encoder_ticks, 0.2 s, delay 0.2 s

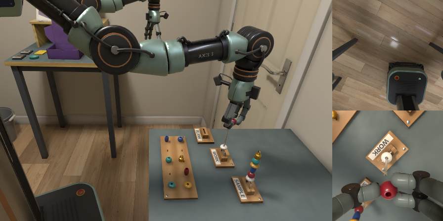R joints 40 26 56 20 -98 -37, 584 -468 140, -1 0 -100, 92 38 -1, 10, tips 0 -15 130, 12 12 131, -12 12 130. L joints 52 0 54 0 -105 90, 656 237 208, 0 0 -100, 0 -100 0, 126, tips 0 75 145, 12 -74 147, -12 -74 147. Torso joints 864. Base. Camera 154 -836 502, 42 74 -52, 88 -46 4
2500,2343,2681,2272,933,1629,10,0,-15,130,12,12,131,-12,12,130,2638,2048,2658,2047,849,3072,126,0,75,145,12,-74,147,-12,-74,147,864,0,0,2048

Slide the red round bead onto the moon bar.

2483,2346,2702,2282,935,1635,0,0,-12,128,12,9,129,-12,9,128,2639,2048,2657,2047,849,3072,126,0,75,145,12,-74,147,-12,-74,147,864,0,0,2048
